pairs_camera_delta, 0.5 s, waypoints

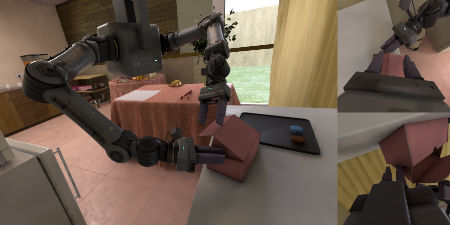R 147 127 449, 100 7 -1, 4 -50 86, 16. L 134 27 493, -23 92 -33, -66 10 74, 55. Base. Camera 1184, -11 -92 -37

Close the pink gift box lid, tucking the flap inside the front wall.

R: position x=+0 y=+1 z=+0 rotation rx=-0.1 ry=+0.0 rz=+0.2 grip=-1 | L: position x=-19 y=+9 z=+21 rotation rx=-10.2 ry=+4.9 rz=-7.5 grip=-35 | base forward=+0 left=+0 turn_left=+0.0
